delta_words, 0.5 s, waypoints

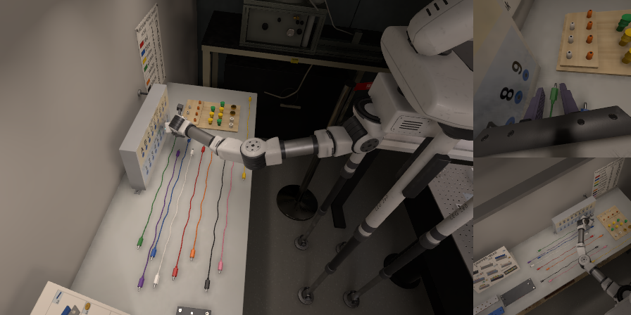R -208 917 1002, -18 71 68, 97 0 25, 30. Base. Camera 1760, 6 74 67, 100 -9 0

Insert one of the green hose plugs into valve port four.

R down 24 tipaway 0 B500500500
